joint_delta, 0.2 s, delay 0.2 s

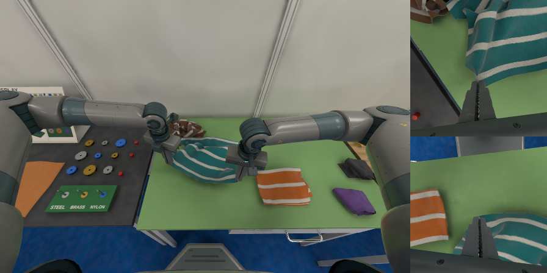R joints 78 38 -95 132 -105 87 110, 423 -137 897, 0 0 -100, 24 97 0, 3. L joints 85 39 -101 121 79 -80 62, 499 158 896, 0 0 -100, -36 -93 0, 3. Torso joints 744. Base. Head 0 48. Camera 135 0 1467, 67 0 -75, 0 -100 0

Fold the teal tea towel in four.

R571506546503602526454503 L569531527545582465559503 T499 B500500500
